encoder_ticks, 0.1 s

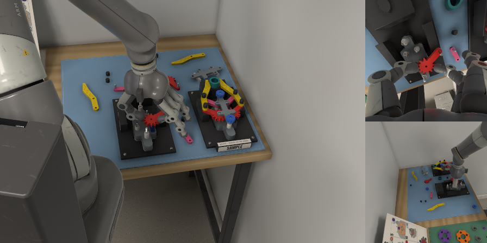R joints -45 39 -64 134 41 44 24, 428 -105 859, -1 -10 -99, -6 -99 10, 35, tips 0 -30 157, 30 95 176, 0 28 160, -30 95 176. Torso joints 733. Base. Camera -352 -259 1658, 70 6 -71, 14 -99 5
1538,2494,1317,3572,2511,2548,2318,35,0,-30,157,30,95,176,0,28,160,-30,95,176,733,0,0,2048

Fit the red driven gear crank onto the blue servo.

1555,2502,1338,3571,2531,2537,2308,20,0,-24,155,30,95,176,0,17,156,-30,95,176,733,0,0,2048
